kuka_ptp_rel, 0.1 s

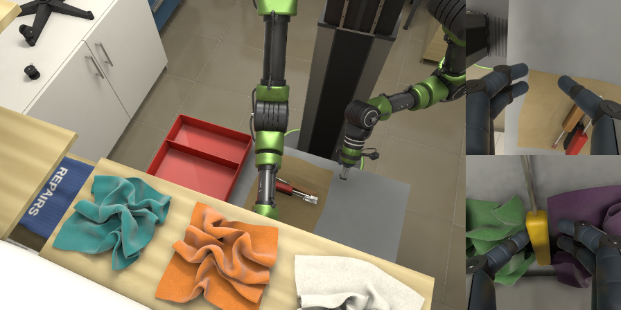R joints -15 35 45 -45 -73 -62, 725 -129 22, 35 4 -93, -10 99 0, 31, tips 0 -25 145, 12 23 146, -12 23 146. L joints -44 -30 132 -30 -76 -130, 286 98 81, 0 0 -100, 100 9 0, 34, tips 0 26 146, 12 -26 147, -12 -25 146. Torso joints 671. Base. Camera 891 22 1183, -42 -24 -88, -37 93 -8

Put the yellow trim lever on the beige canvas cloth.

R: PTP_REL {A1 0.00, A2 0.03, A3 -0.07, A4 -0.01, A5 0.02, A6 0.02}
R: GRIP(30.8)
R: SET_index({index_x 0.0, index_y -2.2, index_z 0.0})
R: SET_middle({middle_x 0.0, middle_y -2.2, middle_z -0.1})
L: GRIP(34.0)
